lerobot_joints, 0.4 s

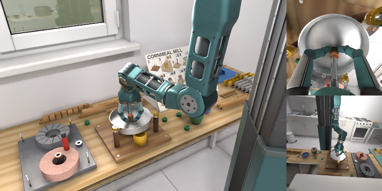R joints 31 -3 100 -26 -66 -136, 342 -211 77, 0 0 -100, -33 95 0, 22, tips 0 -19 153, 17 10 153, -16 9 153. Torso joints 820. Base. Camera 140 552 633, 16 -85 -50, -98 -18 -2
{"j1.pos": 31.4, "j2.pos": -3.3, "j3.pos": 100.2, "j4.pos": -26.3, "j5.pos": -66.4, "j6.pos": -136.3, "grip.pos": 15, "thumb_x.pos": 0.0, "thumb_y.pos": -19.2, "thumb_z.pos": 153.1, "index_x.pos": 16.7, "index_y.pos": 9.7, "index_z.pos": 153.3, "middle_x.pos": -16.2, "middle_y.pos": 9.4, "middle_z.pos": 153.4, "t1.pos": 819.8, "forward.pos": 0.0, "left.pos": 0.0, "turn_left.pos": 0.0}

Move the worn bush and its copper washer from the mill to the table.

{"j1.pos": 31.4, "j2.pos": -3.4, "j3.pos": 100.7, "j4.pos": -26.2, "j5.pos": -66.8, "j6.pos": -136.5, "grip.pos": 3, "thumb_x.pos": 0.0, "thumb_y.pos": -6.0, "thumb_z.pos": 145.8, "index_x.pos": -0.8, "index_y.pos": -0.7, "index_z.pos": 142.6, "middle_x.pos": 1.3, "middle_y.pos": -0.9, "middle_z.pos": 142.6, "t1.pos": 819.8, "forward.pos": 0.0, "left.pos": 0.0, "turn_left.pos": 0.0}
